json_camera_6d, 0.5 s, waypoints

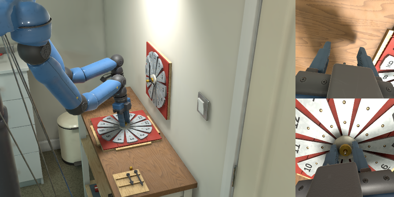R -118 122 1993, 13 91 39, -53 40 -75, 33. L -170 -8 2217, -1 88 48, 33 45 -83, 59. Base. Camera 1106, 1 -88 -47
{"right": {"position": [-0.118, 0.122, 1.993], "rotation": [0.837, 0.112, -0.536, -0.532, 0.399, -0.747], "gripper": 0.033}, "left": {"position": [-0.170, -0.008, 2.217], "rotation": [0.943, -0.151, 0.297, 0.333, 0.451, -0.828], "gripper": 0.059}, "base": [0.000, 0.000, 0.000]}

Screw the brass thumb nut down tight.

{"right": {"position": [-0.117, 0.124, 1.993], "rotation": [1.000, 0.017, -0.010, -0.017, 0.478, -0.878], "gripper": 0.033}, "left": {"position": [-0.170, -0.008, 2.217], "rotation": [0.943, -0.151, 0.297, 0.333, 0.451, -0.828], "gripper": 0.059}, "base": [0.000, 0.000, 0.000]}
